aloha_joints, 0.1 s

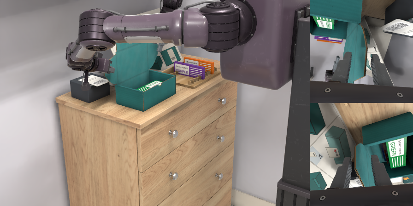R joints 99 33 -119 45 -63 45 34, 665 -290 1117, 10 43 -90, -97 23 0, 32. L joints 90 31 -120 69 2 35 83, 662 17 1109, 22 -85 -47, 97 25 0, 32. Torso joints 888. Base. Camera -451 1144 1647, 57 -72 -40, -79 -61 -2
[1.562, 0.539, -2.099, 1.202, 0.033, 0.614, 1.441, 0.29, 1.728, 0.578, -2.068, 0.778, -1.094, 0.780, 0.595, 0.29, 0.888, 0.000, 0.000, 0.000]

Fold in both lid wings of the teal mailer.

[1.564, 0.540, -2.099, 1.204, 0.033, 0.612, 1.441, 0.25, 1.728, 0.578, -2.069, 0.778, -1.095, 0.781, 0.595, 0.25, 0.888, 0.000, 0.000, 0.000]
